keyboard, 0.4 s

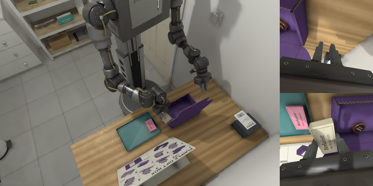R 93 994 420, 19 95 -23, 78 0 62, 48. L 392 992 604, 24 86 -44, 88 -1 47, 20. Base. Camera 1851, -5 86 51, 100 6 0

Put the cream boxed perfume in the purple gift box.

R> d64 f8 w36 e9 x4
